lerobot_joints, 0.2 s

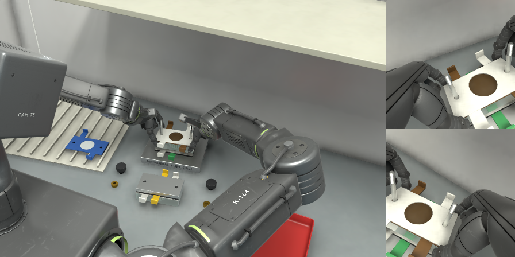R joints 99 30 -116 85 81 -30 61, 630 -51 857, -6 37 -93, 98 18 0, 35, tips 11 7 105, 11 71 105, 5 38 52, -8 36 47, -18 35 43. L joints 102 28 -118 95 56 -45 106, 613 46 856, 6 -37 -93, -98 -18 0, 34, tips 13 -7 105, 14 -71 105, 5 -38 52, -9 -35 47, -18 -35 42. Torso joints 617. Base. Camera -169 -349 1575, 74 27 -62, 38 -92 4
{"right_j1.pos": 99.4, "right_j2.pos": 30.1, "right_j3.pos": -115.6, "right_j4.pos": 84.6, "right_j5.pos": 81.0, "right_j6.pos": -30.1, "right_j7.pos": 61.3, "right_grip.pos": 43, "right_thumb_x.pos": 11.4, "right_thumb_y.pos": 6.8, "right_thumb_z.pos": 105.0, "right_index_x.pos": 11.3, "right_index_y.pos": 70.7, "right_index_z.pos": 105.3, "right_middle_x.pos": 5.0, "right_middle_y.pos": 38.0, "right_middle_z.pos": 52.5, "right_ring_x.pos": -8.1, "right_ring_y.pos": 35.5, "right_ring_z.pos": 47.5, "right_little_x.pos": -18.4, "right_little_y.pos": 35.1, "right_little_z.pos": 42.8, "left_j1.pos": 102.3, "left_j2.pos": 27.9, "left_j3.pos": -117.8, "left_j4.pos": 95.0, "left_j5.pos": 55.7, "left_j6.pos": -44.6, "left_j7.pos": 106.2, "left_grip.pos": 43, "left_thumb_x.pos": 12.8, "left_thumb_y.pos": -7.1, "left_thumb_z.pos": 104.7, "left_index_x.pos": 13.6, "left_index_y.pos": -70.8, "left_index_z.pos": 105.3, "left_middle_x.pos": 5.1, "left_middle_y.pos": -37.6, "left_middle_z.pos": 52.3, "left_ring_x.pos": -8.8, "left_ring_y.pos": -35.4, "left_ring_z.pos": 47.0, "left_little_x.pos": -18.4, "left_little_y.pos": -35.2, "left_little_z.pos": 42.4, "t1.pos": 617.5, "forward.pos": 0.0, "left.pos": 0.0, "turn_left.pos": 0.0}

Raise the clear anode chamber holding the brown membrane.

{"right_j1.pos": 102.2, "right_j2.pos": 30.4, "right_j3.pos": -115.9, "right_j4.pos": 85.6, "right_j5.pos": 83.7, "right_j6.pos": -31.2, "right_j7.pos": 60.4, "right_grip.pos": 24, "right_thumb_x.pos": 13.7, "right_thumb_y.pos": 45.7, "right_thumb_z.pos": 95.0, "right_index_x.pos": 17.3, "right_index_y.pos": 31.9, "right_index_z.pos": 93.5, "right_middle_x.pos": 5.0, "right_middle_y.pos": 38.0, "right_middle_z.pos": 52.4, "right_ring_x.pos": -8.3, "right_ring_y.pos": 34.8, "right_ring_z.pos": 47.1, "right_little_x.pos": -18.1, "right_little_y.pos": 35.1, "right_little_z.pos": 42.9, "left_j1.pos": 104.8, "left_j2.pos": 28.6, "left_j3.pos": -117.0, "left_j4.pos": 96.1, "left_j5.pos": 59.0, "left_j6.pos": -45.8, "left_j7.pos": 104.1, "left_grip.pos": 24, "left_thumb_x.pos": 15.8, "left_thumb_y.pos": -46.5, "left_thumb_z.pos": 93.6, "left_index_x.pos": 17.2, "left_index_y.pos": -30.7, "left_index_z.pos": 92.2, "left_middle_x.pos": 5.1, "left_middle_y.pos": -37.6, "left_middle_z.pos": 52.2, "left_ring_x.pos": -9.0, "left_ring_y.pos": -35.6, "left_ring_z.pos": 47.0, "left_little_x.pos": -18.0, "left_little_y.pos": -35.2, "left_little_z.pos": 42.2, "t1.pos": 617.2, "forward.pos": 0.1, "left.pos": -0.1, "turn_left.pos": 0.0}
